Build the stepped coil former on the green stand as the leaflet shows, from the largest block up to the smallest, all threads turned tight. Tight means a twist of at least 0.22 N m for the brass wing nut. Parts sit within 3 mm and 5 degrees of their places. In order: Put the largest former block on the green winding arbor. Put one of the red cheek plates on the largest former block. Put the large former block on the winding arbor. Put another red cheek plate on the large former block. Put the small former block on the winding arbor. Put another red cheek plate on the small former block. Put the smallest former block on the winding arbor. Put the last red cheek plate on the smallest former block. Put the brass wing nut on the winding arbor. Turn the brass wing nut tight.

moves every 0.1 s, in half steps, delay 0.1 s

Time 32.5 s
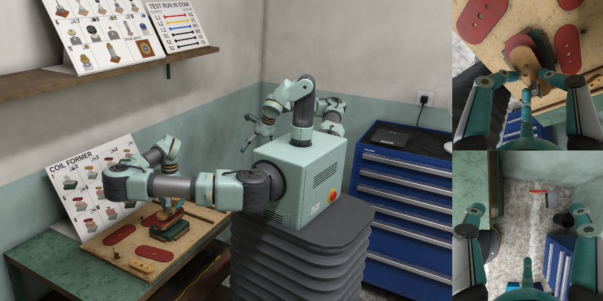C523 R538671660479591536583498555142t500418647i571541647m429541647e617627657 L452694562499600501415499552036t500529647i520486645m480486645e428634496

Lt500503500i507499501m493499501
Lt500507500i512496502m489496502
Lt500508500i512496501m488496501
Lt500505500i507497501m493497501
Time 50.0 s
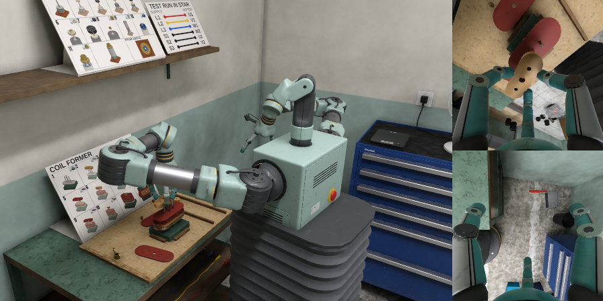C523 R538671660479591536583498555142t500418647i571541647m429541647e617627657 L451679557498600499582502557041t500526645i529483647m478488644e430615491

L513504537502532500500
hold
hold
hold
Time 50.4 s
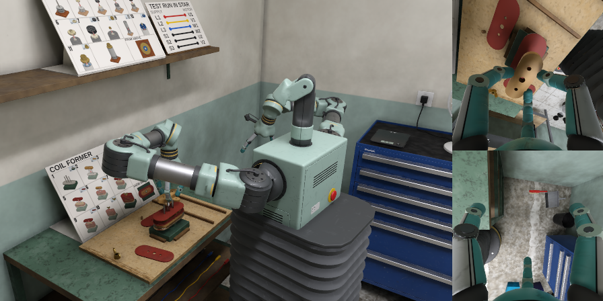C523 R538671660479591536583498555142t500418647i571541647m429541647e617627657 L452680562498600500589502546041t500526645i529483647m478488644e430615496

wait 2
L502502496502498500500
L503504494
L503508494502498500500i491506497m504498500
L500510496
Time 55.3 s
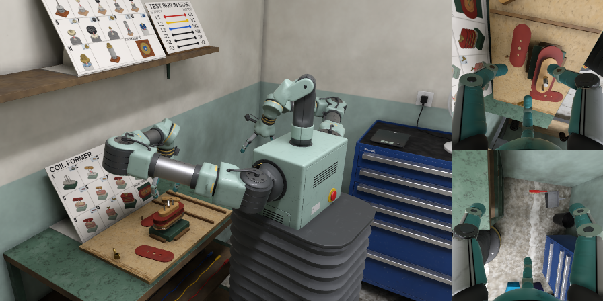C523 R538671660479591536583498555142t500418647i571541647m429541647e617627657 L442679573486598514599512509075t500546646i539477647m461478646e431613497

L425572580478590502500
L429592574474584496500
L443604559477564492500
L458606540483546492500
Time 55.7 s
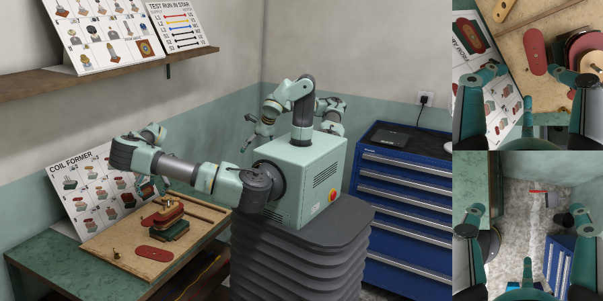C523 R538671660479591536583498555142t500418647i571541647m429541647e617627657 L429691587491599509589512455075t500546646i539477647m461478646e433619514

L476592522490526495500
L489574509494514497500
L496546502
hold
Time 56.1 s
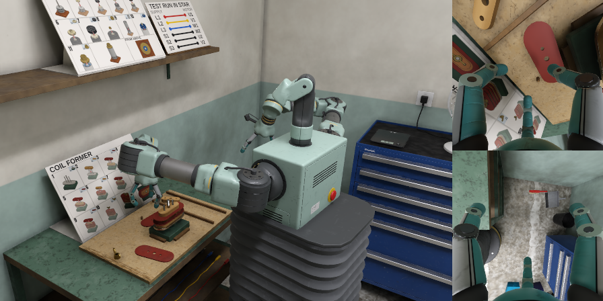C523 R538671660479591536583498555142t500418647i571541647m429541647e617627657 L425704591495600503581506442075t500546646i539477647m461478646e434626520

hold
hold
hold
hold
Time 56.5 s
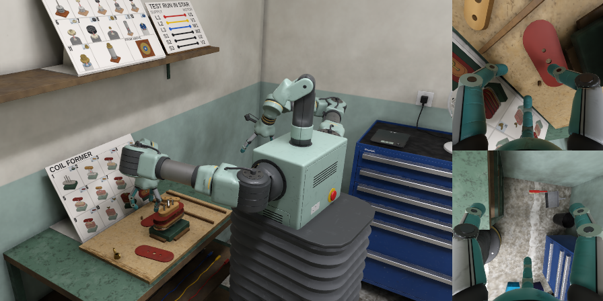C523 R538671660479591536583498555142t500418647i571541647m429541647e617627657 L425707591495600503581505441075t500546646i539477647m461478646e434628521

L502508496
L502520496500500498500
L502530496
L502532498
L502528498
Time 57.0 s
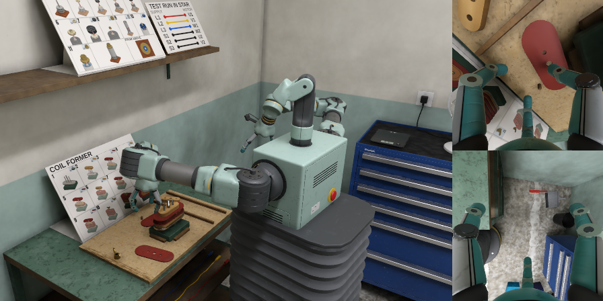C523 R538671660479591536583498555142t500418647i571541647m429541647e617627657 L425710591496600503581505441075t500546646i539477647m461478646e434630522

L500522496
L500512496
hold
L495500488
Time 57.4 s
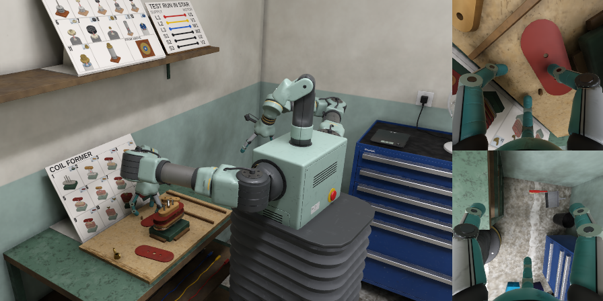C523 R538671660479591536583498555142t500418647i571541647m429541647e617627657 L425714591496600503581505441075t500546646i539477647m461478646e435633522

L490498477
L485498469
L481498464
L481498464
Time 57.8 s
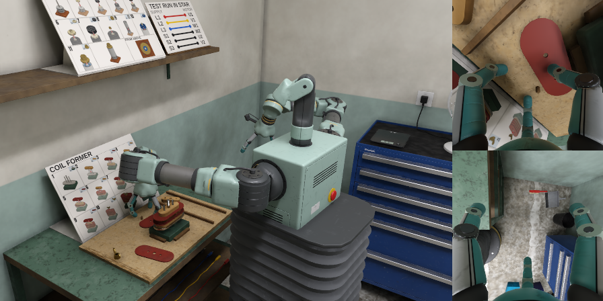C523 R538671660479591536583498555142t500418647i571541647m429541647e617627657 L423714588496600503581505441075t500546646i539477647m461478646e434633520

L479498464
L481498464
L481498464
L481498464
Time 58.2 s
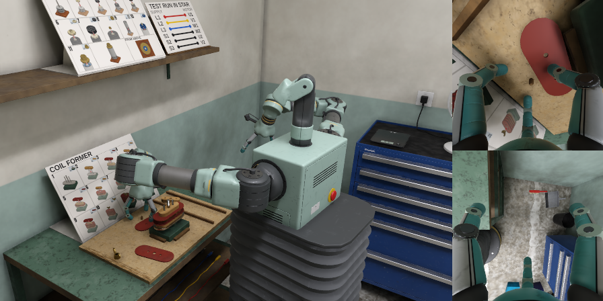C523 R538671660479591536583498555142t500418647i571541647m429541647e617627657 L420714583496600503581505441075t500546646i539477647m461478646e432632514

L481498464
L479498464
L481498466
L479498464
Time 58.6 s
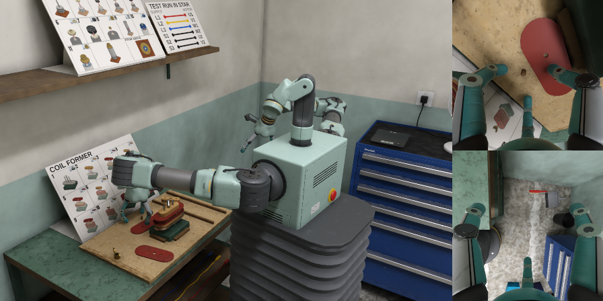C523 R538671660479591536583498555142t500418647i571541647m429541647e617627657 L417714578496600503581505441075t500546646i539477647m461478646e430632510

L481498466
L481498464
L481498464
L481498464
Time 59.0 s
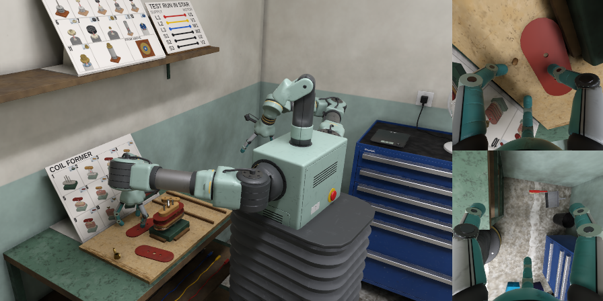C523 R538671660479591536583498555142t500418647i571541647m429541647e617627657 L414714573496600503581505441075t500546646i539477647m461478646e429632505

L481498466
L486498475t500501501
L493494485
L499482492
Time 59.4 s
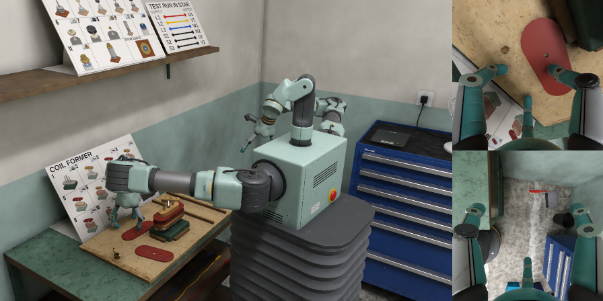C523 R538671660479591536583498555142t500418647i571541647m429541647e617627657 L411714569496600503581505441076t500546647i539477647m461478646e429631502

L505468492
L524460482498500496500
L543462470495500491500t500499499
L543472470
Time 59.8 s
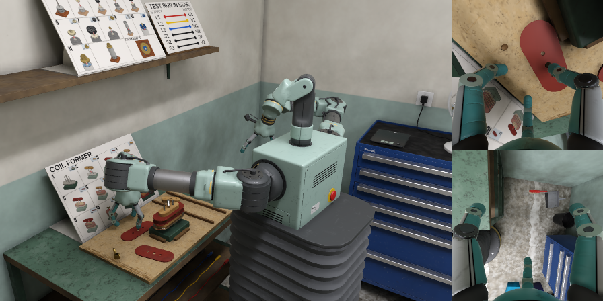C523 R537671660479591536583498555142t500418647i571541647m429541647e617627657 L413710567497600503581504441076t500547647i539477647m461478646e429629500

hold
hold
hold
hold
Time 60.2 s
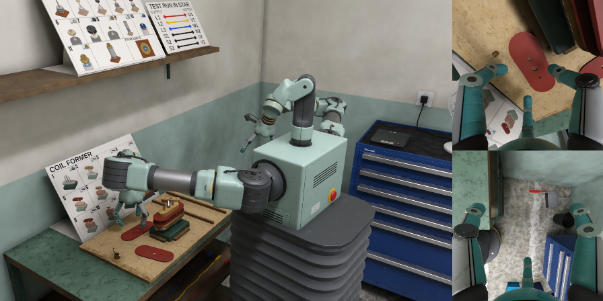C523 R538671660479591536583498555142t500418647i571541647m429541647e617627657 L417708564500600501581501441075t500546646i539477647m461478646e428627497

hold
L502482498500490500500t500504500i504498500m496498500
L502470496500476500500
L500468496500450500500
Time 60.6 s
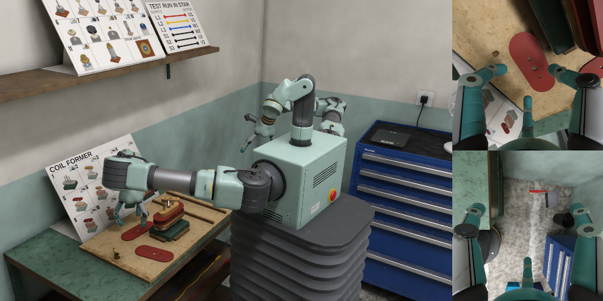C523 R537671660479591536583498555142t500418647i571541647m429541647e617627657 L417707564500600501582500443079t500548646i541476647m459477646e429627497

L500480496500424500500
L500490496500406500500
L500496496500396498500
L500498496500392498500
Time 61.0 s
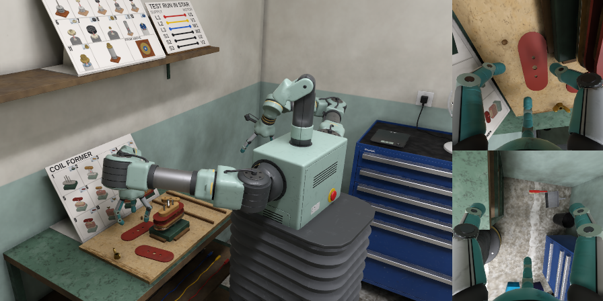C523 R538671660479591536583498555142t500418647i571541647m429541647e617627657 L417704564500600500598500478083t500549646i543475647m457476646e429625497

L500498496500392500500
L502498496498392500500
L502498496498392500500
L502498496500392500500
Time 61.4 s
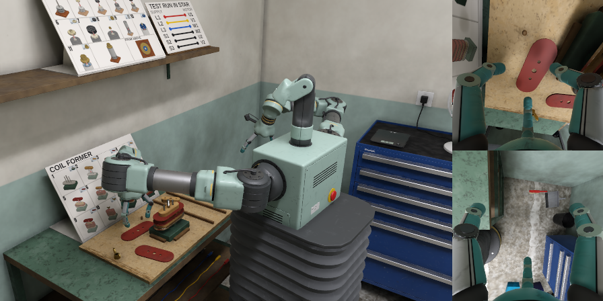C523 R538671660479591536583498555142t500418647i571541647m429541647e617627657 L417704564500600500591500541083t500549646i543475647m457476646e428628496

L500498496500392500500
L500498496500392500500
L502500496500392500500
L500500496500392500500
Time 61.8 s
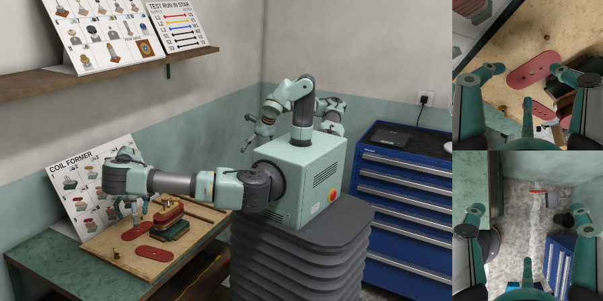C523 R538671660479591536583498555142t500418647i571541647m429541647e617627657 L417704564500600500559500580083t500549646i543475647m457476646e428629495

L502500496500392500500
L500498496500392500500
L502500496500392500500
L502498496500392500500
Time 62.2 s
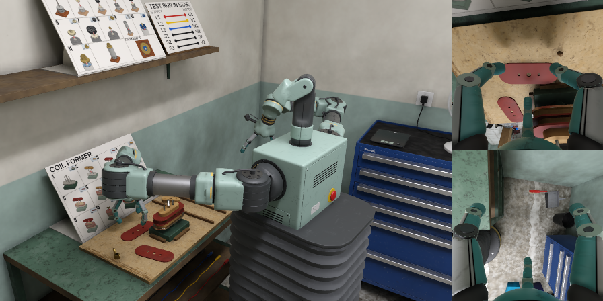C523 R538671660479591536583498555142t500418647i571541647m429541647e617627657 L417704563500600500498500600083t500549646i543475647m457476646e428632494

L500500496500392500500
L500500496498392500500
L500500496498392500500
L502500496500392500500
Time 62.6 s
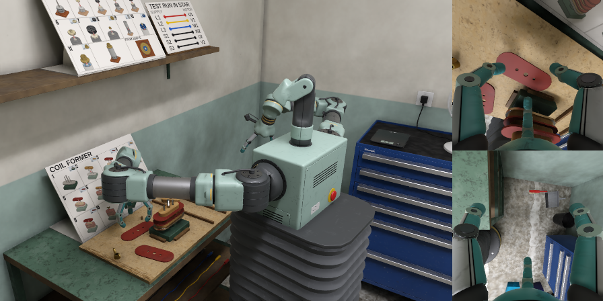C523 R538671660479591536583498555142t500418647i571541647m429541647e617627657 L417705563500600500444500583083t500549646i543475647m457476646e428634494

L502502496500392500500
L500502496500392500500
L502502496500392500500
L500502496500392500500
